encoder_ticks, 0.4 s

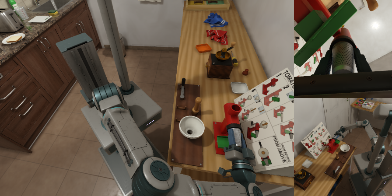R joints 12 83 57 76 24 77 -90, 487 357 947, -67 74 0, -64 -58 51, 43. Torso joints 531. Base. Camera 524 -91 1571, -55 34 -76, 60 80 -8
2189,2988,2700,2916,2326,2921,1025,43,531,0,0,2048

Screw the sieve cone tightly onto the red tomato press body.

2134,2917,2572,2923,2455,2963,1531,34,531,0,0,2048
